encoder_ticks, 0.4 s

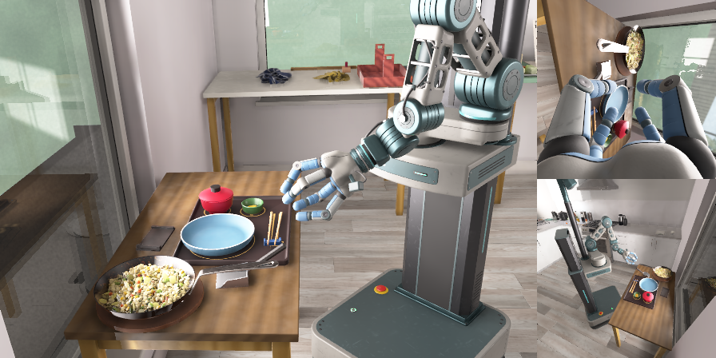R joints -98 104 39 137 40 -43 93, 448 -51 198, 66 -54 -52, -16 -78 61, 52, tips 0 -36 158, 36 0 158, 0 35 158, -35 0 158. Torso joints 531. Base. Camera 1170 669 693, -61 -68 -40, -73 68 -4
931,3236,2494,3610,2499,1559,3106,52,0,-36,158,36,0,158,0,35,158,-35,0,158,531,0,0,2048

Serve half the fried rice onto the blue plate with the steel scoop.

927,3237,2504,3605,2504,1556,3113,52,0,-36,158,35,0,158,0,36,157,-36,0,158,489,0,0,2048
